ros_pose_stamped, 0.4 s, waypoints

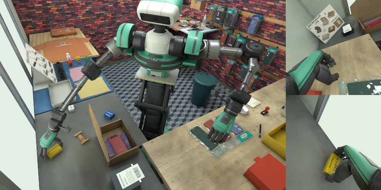R 636 -416 29, -2 1 -100, 95 -32 -2, 70, tips 15 6 124, 21 90 125, 4 90 125, -13 91 122, -27 87 109. L 399 382 219, -7 -5 -100, -93 37 5, 28, tips 15 -25 124, 21 -69 125, 4 -68 125, -12 -69 122, -28 -70 109. Base. Camera 980 205 869, -74 -23 -63, -31 95 2
right_pose: {position: {x: 0.6356, y: -0.4163, z: 0.0288}, orientation: {x: -0.813, y: -0.582, z: 0.006, w: 0.010}}
right_gripper: {position: 0.0699}
right_thumb: {thumb_x: 0.0150, thumb_y: 0.0055, thumb_z: 0.1244}
right_index: {index_x: 0.0209, index_y: 0.0903, index_z: 0.1253}
right_middle: {middle_x: 0.0036, middle_y: 0.0905, middle_z: 0.1250}
right_ring: {ring_x: -0.0128, ring_y: 0.0906, ring_z: 0.1217}
right_little: {little_x: -0.0271, little_y: 0.0869, little_z: 0.1094}
left_pose: {position: {x: 0.3988, y: 0.3820, z: 0.2190}, orientation: {x: 0.563, y: -0.825, z: 0.001, w: 0.046}}
left_gripper: {position: 0.0284}
left_thumb: {thumb_x: 0.0147, thumb_y: -0.0251, thumb_z: 0.1240}
left_index: {index_x: 0.0206, index_y: -0.0686, index_z: 0.1255}
left_middle: {middle_x: 0.0040, middle_y: -0.0685, middle_z: 0.1248}
left_ring: {ring_x: -0.0122, ring_y: -0.0686, ring_z: 0.1215}
left_little: {little_x: -0.0277, little_y: -0.0704, little_z: 0.1094}
base: {forward: 0.0000, left: 0.0000, turn_left: 0.000}

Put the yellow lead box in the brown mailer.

right_pose: {position: {x: 0.4975, y: -0.4123, z: 0.0921}, orientation: {x: -0.853, y: -0.510, z: 0.043, w: 0.097}}
right_gripper: {position: 0.0549}
right_thumb: {thumb_x: 0.0153, thumb_y: 0.0183, thumb_z: 0.1242}
right_index: {index_x: 0.0207, index_y: 0.0842, index_z: 0.1255}
right_middle: {middle_x: 0.0038, middle_y: 0.0866, middle_z: 0.1249}
right_ring: {ring_x: -0.0127, ring_y: 0.0888, ring_z: 0.1218}
right_little: {little_x: -0.0272, little_y: 0.0874, little_z: 0.1094}
left_pose: {position: {x: 0.3983, y: 0.3818, z: 0.2194}, orientation: {x: 0.563, y: -0.825, z: 0.001, w: 0.046}}
left_gripper: {position: 0.0281}
left_thumb: {thumb_x: 0.0149, thumb_y: -0.0250, thumb_z: 0.1240}
left_index: {index_x: 0.0205, index_y: -0.0686, index_z: 0.1255}
left_middle: {middle_x: 0.0041, middle_y: -0.0685, middle_z: 0.1248}
left_ring: {ring_x: -0.0122, ring_y: -0.0687, ring_z: 0.1215}
left_little: {little_x: -0.0277, little_y: -0.0706, little_z: 0.1094}
